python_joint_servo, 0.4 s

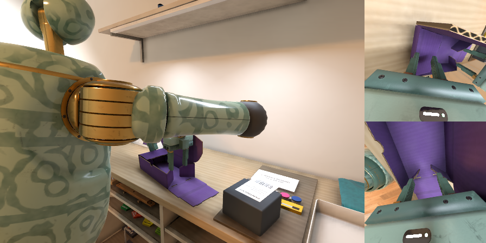R joints 95 33 -91 112 115 -105 37, 455 -106 72, -2 2 -100, 97 -25 -2, 57. L joints 87 39 -81 103 114 -81 71, 508 81 86, -2 -45 -89, -21 -87 45, 32. Torso joints 213. Base. Camera -89 -533 394, 78 58 -21, 59 -80 -1
right.servo_j([1.659, 0.581, -1.589, 1.961, 2.008, -1.824, 0.643])
right.gripper.move(0.057)
left.servo_j([1.523, 0.684, -1.409, 1.797, 1.997, -1.414, 1.235])
left.gripper.move(0.032)
torso.move(0.213)
base.move(0.000, 0.000, 0.000)

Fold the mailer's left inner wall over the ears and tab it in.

right.servo_j([1.645, 0.581, -1.599, 1.958, 1.990, -1.822, 0.640])
right.gripper.move(0.058)
left.servo_j([1.610, 0.594, -1.514, 1.808, 1.920, -1.527, 1.419])
left.gripper.move(0.016)
torso.move(0.211)
base.move(0.000, 0.000, -0.001)
